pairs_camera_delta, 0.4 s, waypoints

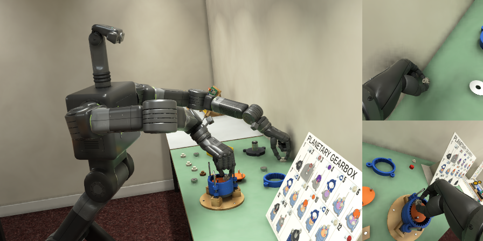R 157 185 1348, 18 96 22, 79 -1 -61, 9, tips 16 31 125, 15 64 126, 7 45 65, -10 42 58, -22 41 52. L 435 156 1643, 17 96 22, -93 8 35, 5, tips 15 -34 125, 16 -63 126, 6 -43 75, -10 -40 66, -22 -39 60. Base. Camera 628, -12 -96 -24

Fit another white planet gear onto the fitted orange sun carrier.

R: position x=+12 y=-55 z=-32 rotation rx=+0.6 ry=+2.5 rz=+1.1 grip=+12 thumb thumb_x=-1 thumb_y=-9 thumb_z=+0 index index_x=+0 index_y=+7 index_z=+0 middle middle_x=+0 middle_y=-1 middle_z=+8 ring ring_x=+0 ring_y=-1 ring_z=+5 little little_x=+0 little_y=-1 little_z=+4 | L: position x=+0 y=+0 z=+0 grip=-4 thumb thumb_x=+1 thumb_y=-8 thumb_z=-2 index index_x=+1 index_y=+8 index_z=-2 middle middle_x=+0 middle_y=+0 middle_z=-3 ring ring_x=+0 ring_y=+0 ring_z=-3 little little_x=+1 little_y=+0 little_z=-2 | base forward=+0 left=+0 turn_left=+0.0
